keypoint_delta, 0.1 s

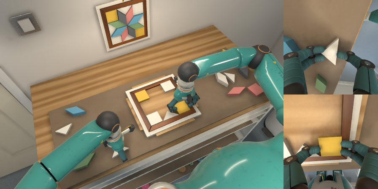R 135 749 468, 2 100 1, 92 -2 39, 47, tips 0 -33 130, 12 31 131, -12 31 131. L -136 761 281, 0 100 0, 50 0 -87, 27, tips 0 22 129, 12 -22 131, -12 -21 130. Base. Camera 778, -5 81 59, 100 6 0

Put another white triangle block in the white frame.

R500500500496500498504500502t500499502i500502501m500502501 L500500500498500504502500496t500501500i500505500m500502500 B500500500
